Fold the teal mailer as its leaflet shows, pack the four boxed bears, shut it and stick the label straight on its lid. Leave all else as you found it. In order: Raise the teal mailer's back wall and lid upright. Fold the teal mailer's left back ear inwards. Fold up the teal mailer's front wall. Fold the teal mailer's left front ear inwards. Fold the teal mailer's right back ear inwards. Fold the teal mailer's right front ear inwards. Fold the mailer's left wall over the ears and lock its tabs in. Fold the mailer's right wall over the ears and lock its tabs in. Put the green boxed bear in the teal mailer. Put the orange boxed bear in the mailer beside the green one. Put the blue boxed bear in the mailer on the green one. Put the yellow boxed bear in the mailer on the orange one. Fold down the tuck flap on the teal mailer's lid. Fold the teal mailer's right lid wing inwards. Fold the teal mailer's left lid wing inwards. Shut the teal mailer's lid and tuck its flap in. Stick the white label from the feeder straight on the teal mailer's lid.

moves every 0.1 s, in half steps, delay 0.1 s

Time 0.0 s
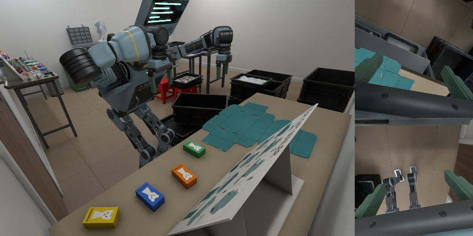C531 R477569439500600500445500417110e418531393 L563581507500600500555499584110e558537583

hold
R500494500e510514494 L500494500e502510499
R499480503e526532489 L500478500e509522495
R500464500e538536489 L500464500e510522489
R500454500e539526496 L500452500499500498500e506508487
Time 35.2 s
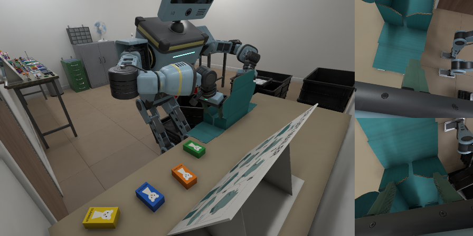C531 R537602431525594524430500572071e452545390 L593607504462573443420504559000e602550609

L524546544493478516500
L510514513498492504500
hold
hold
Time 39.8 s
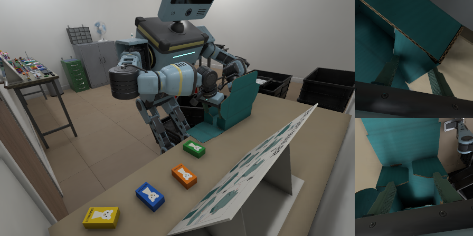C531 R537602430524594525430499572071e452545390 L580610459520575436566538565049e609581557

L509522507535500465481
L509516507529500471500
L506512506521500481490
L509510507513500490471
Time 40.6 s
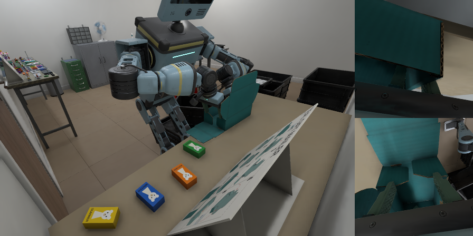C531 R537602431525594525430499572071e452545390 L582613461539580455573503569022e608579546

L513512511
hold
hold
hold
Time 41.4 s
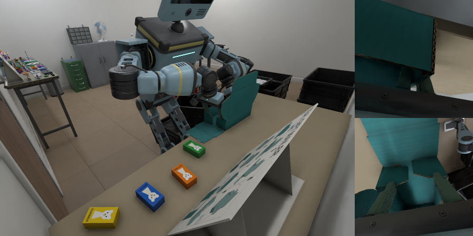C531 R537602430524594525430499572071e452545390 L583613462540580455573501568010e609578546

L506520503504494500497
L506528503
L506534503
L506540503504494502506
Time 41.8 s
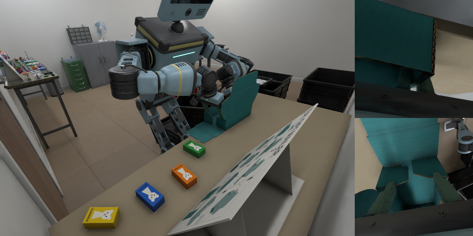C531 R537602430525594525430499572071e452545390 L583614462540580455573501568011e609579547

L506538503
L506530503
hold
L508524502
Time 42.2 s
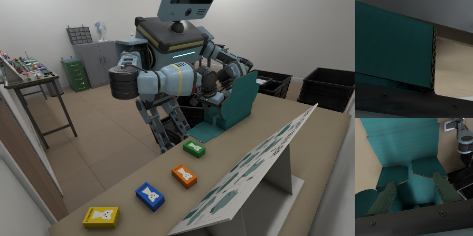C531 R537602431524594525430499572071e452545390 L583617462539581457573501568011e608579547

L508514502
L508506502
L507502500
hold
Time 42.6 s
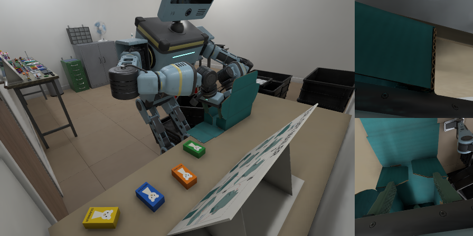C531 R537602431524594525430499572071e452545390 L583617462539581457573501568011e608579547

hold
R496486498 L507502500499496498490
R490464492500502500460
R463466468507508489460
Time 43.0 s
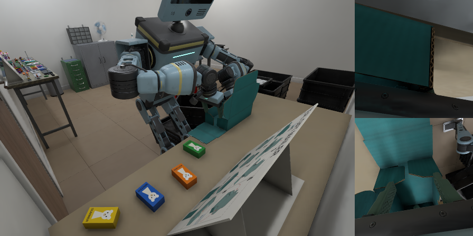C531 R536598430524594525431499572066e451543390 L584616463540582458572500569009e608579546

R430486444516516479460 L500504500
R410504434521520476460 L495504503
R408514442520520474463e342514535 L489504509
R410528458518518475500e352508548 L488504514
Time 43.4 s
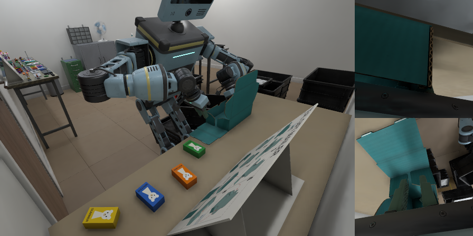C531 R519598417544584532441500581008e418547393 L583616464541581458572500570009e608579546

R408544470518516475500e365506558 L488504514499502498500
R409558484516516476500 L493504509
R419560492513514479500
R450540497506508487500
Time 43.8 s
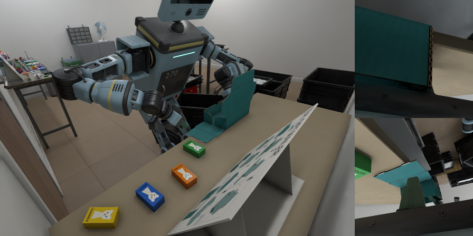C531 R499609413562570535451500587000e393547406 L581616465541581458572499569009e608580547

hold
R500502500 L500504500499500503500
hold
hold
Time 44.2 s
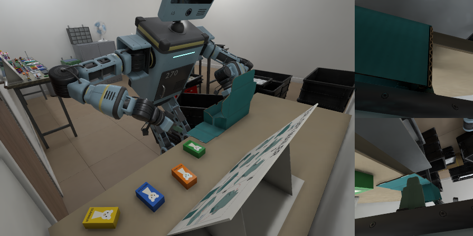C531 R498610413564569535452500588000e391547408 L581616465541581458572500569009e608580547

hold
hold
R507536505502500499500
R514566512
R527552522 L500504500
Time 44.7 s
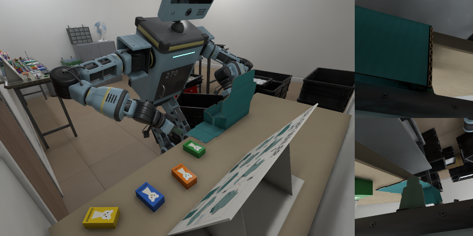C531 R499618414564568535452500588000e394549406 L581616465541581458572500569009e608580547

R536520525502500499500
R534480522505500493500
R525450515504496484500
R530442512476484479500
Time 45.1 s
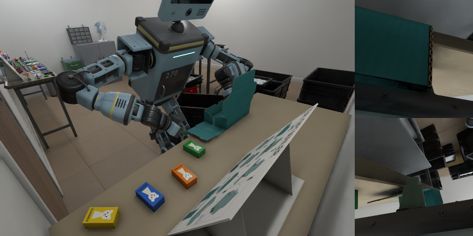C531 R506615418568563537451501587000e397551404 L582616466541581458572499569009e608580547

R538446510446472476500 L497504499
R537458508440468477500
R534468506444472480500
R533474504445474481500e518492487
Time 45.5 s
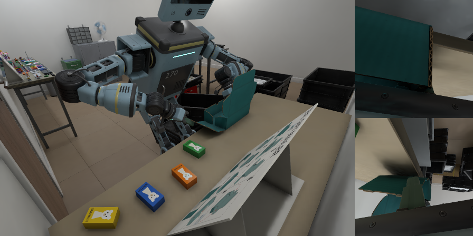C531 R513606420572565525438543566000e399550402 L582616466541581459572499570009e608580547

R533474504448474482500e522494487
R539476507445472481500
R542480505442470481500
R540478502442470481500
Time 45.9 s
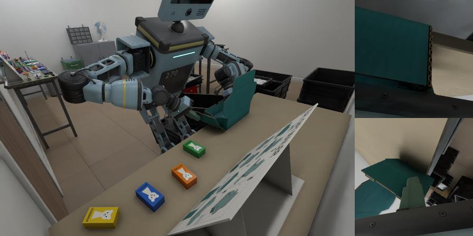C531 R521600421577563513436572527000e405550399 L582617466541581459572499570009e608580547

R540478502442472481530
R538486498445474481500
R534498491448474482500
R531502486450474483500
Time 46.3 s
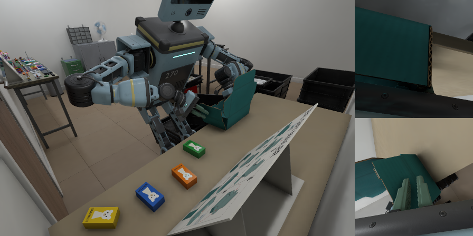C531 R529597421583555505446582481028e410553397 L582617466541581459572499570009e608580547

R531504489454478485523
R529506494471488489500
R527512498491496496522
R524514502
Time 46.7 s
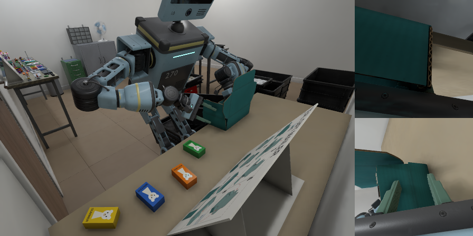C531 R535599419587550502456579457064e415557396 L581617466541581459572499570009e608580547

R525512504501502502506e532508491
R528502509
R533492513
R538494522496500505500
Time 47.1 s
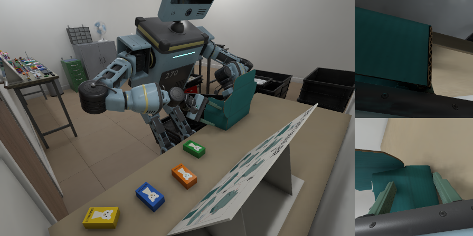C531 R542599422586551501455578457070e423559394 L582617466541582459571500570009e608580547

R540502532490500511507
R534516531482500517500
R523528524476500526493
R513532514470500532500e584484493
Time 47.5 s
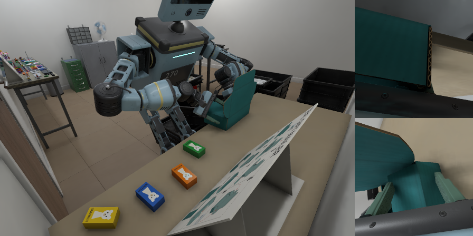C531 R548602426579561494446566448071e438560391 L581617466541581459572499570009e608580547

R507534508467498535484e586478496
R502536503467498538500e587480502
R500536504465498539490e593480508
R498530501465500539490
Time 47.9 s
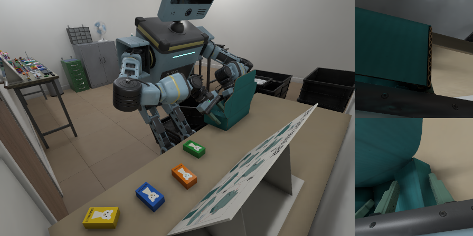C531 R548608426560576475432533435049e457555391 L582617466541582460571499570009e608580547

R496526498468500537490
R494522494475498529490
R494518494483498522490
R494514494491500512490
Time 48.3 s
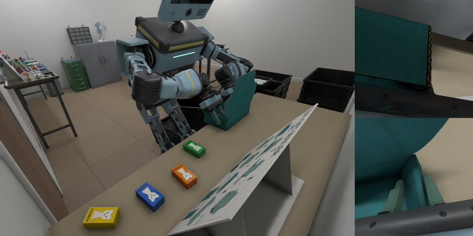C531 R546611425541581458428501431029e471551394 L581617466541582460571499570009e608580547

R495510496498500504490
R495508496501500502490
R493508495501500502490
R491508493501500502490
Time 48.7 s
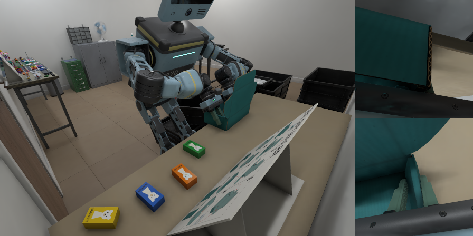C531 R546611425542580458428501431024e470551394 L581617466540582460571499570009e608580547

R490508492501500502490
R491508493500500504490
R494508494499500505490
R495508496499500505490
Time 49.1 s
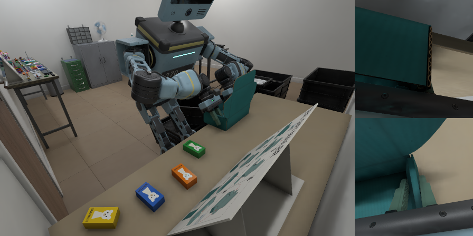C531 R545611424543580459428503431021e469551394 L581617466540582460572499570009e608580547

hold
hold
hold
hold
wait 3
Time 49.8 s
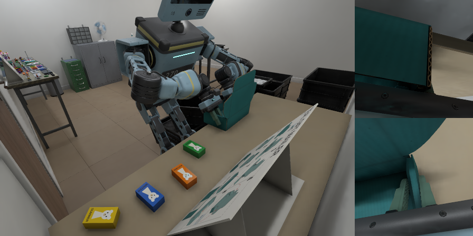C531 R545611424543580459428503431020e468551394 L581617466540582460572499570009e608580547

hold
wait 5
R497502495
R497498495
R497498495
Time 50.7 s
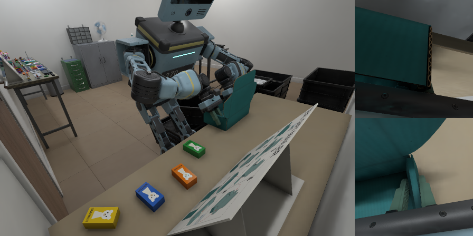C531 R545611424542581459428502430019e468551394 L581617466540582459572499570009e608580547

R498500497498502504491
R498500497498502504491
R499500498499500503492
R499502498498500501493
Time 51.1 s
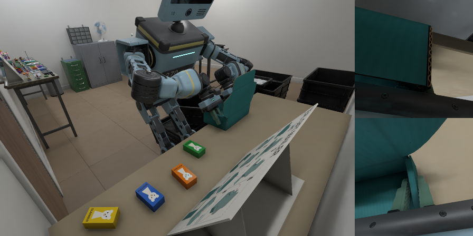C531 R545611424541581459428501431014e468550393 L581617466540582459572500570009e608580547

R500502500498500501493
R502500499498500501493
R503500501499500503494
R503500501498500501495
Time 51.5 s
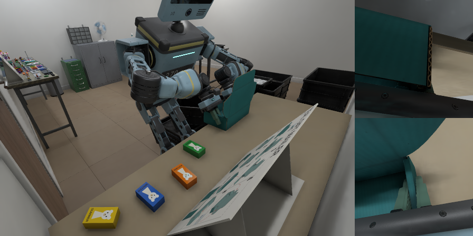C531 R544611423541581458428501431010e469550394 L581617466541582459572499570009e608580547

R501500502500500500495
R501502502500500500495
hold
R504500502
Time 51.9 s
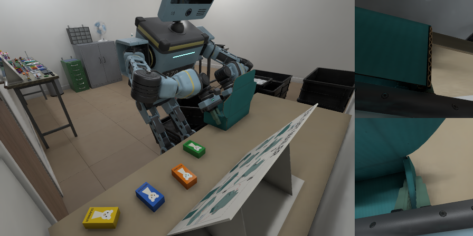C531 R544611423541581458428500431009e469550394 L581617466541581459572499570009e608580547

R504502502502500499506
R504512502
R502526503
R502534503
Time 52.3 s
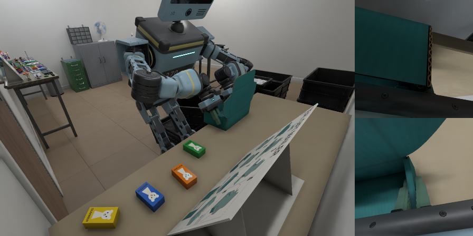C531 R545612423541581457428500431010e469551394 L581617466540582460572499570009e608580547

R502534503503500501506
R502532503
R502526503
R502522503
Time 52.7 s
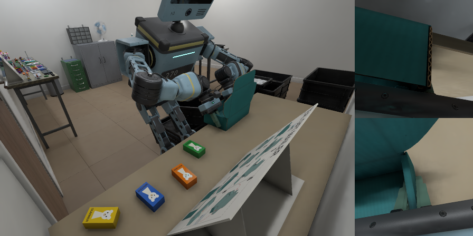C531 R544615423540581458428500431010e469553394 L581617466540582460572499570009e608580547

hold
R501510502
R501500502
R503498501
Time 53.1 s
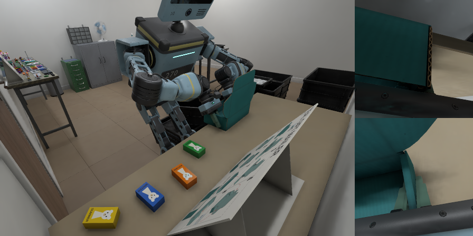C531 R544615424540581458428500431010e469553394 L581617466541582459572499570009e608580547

R504498502
hold
hold
R504500502500500500515
hold
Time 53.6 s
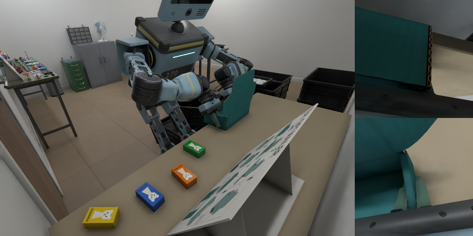C531 R544615424540581458428500431011e469553394 L581617466541581459572499570009e608580547

hold
hold
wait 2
R500508500
R500516500
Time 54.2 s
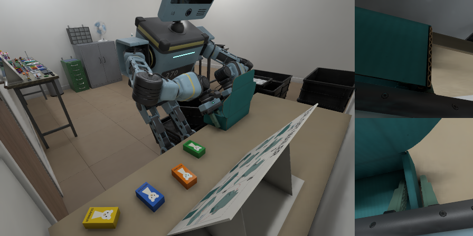C531 R545615424541581458428500431025e469553394 L581617466541581459572499570009e608580547

R499520498
R499524498
R501524497
R501516497497500499504
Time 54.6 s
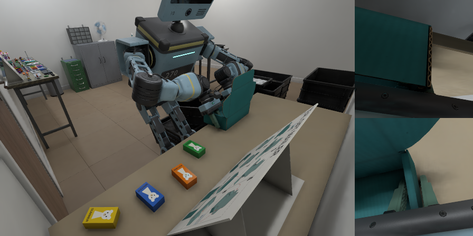C531 R545616424540582459428501431025e469553394 L581616466541581458572499570009e608580547

R501474497
R499426498496502498500e499454494
R499392498e497434495
R491396493499500498528 L499504494
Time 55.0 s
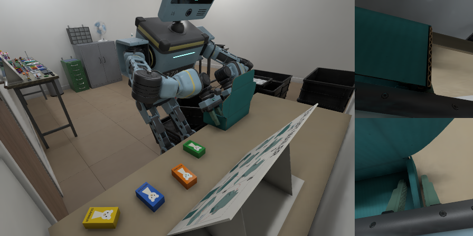C531 R544605424540582459428500431029e469545393 L581617466540581458572499569009e608580547

R462430462505500504500 L493504476
R431472429509498511500 L486504453
R413490412513498514500 L477504430
R412494413513498514500 L472504417e478490420
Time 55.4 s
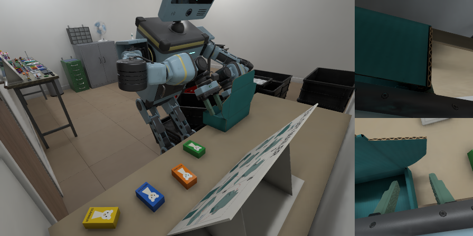C531 R534592414536585463429500430057e448539389 L579617459540582459572499569009e605581538

R413500414514498515500 L473504411e475482415
R413510414517498518500 L474504413
R416532420519496521500 L476504419
R424548429520496523500 L476502424e472478433
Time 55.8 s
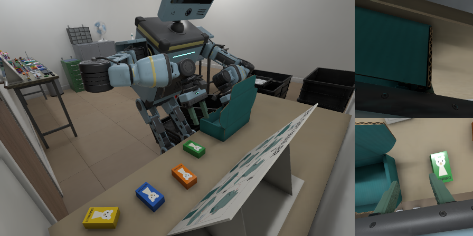C531 R514593396527593474430501429057e423539392 L573617441540582459572499569009e599578521

R454536457514498515500 L482504441e480474449
L490504459
R502500499 L495504480
hold
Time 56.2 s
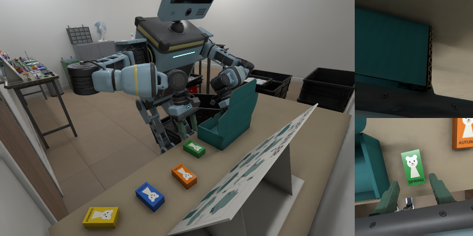C531 R506599388519597483431501428057e419540393 L570617430540582459572499569009e595574512

R500500500
hold
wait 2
R510538489500502500500 L501504497497500499517
R519574482
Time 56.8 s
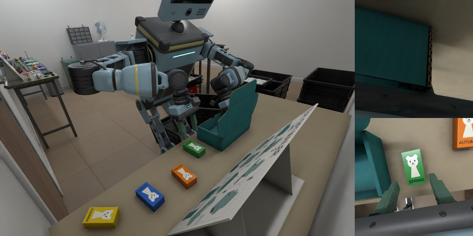C531 R506600388519597482431500428057e420541393 L570617429540582458572500569009e595574512

R519580482e528522493 L502512499
R516562484500500500496 L502518499
R508534490 L502524499
R502512496500500500496 L500528500
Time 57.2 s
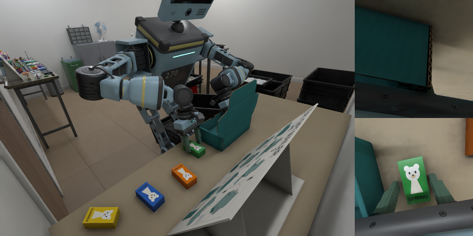C531 R510615384518597482430500428053e425545391 L570617429540582458573500569026e595574512

hold
R502500499500500500496 L503524501
L503510501
R502500499500500500496 L503498501
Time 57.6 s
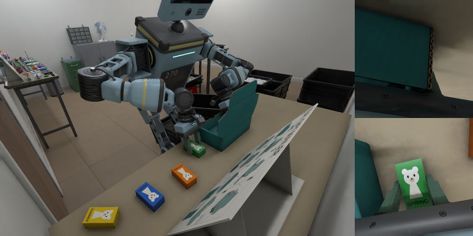C531 R510615384519597482430500428045e425546391 L569617429539583459573500569026e595574512

L503496501
R500500500 L502498499
hold
R500500500500500500496
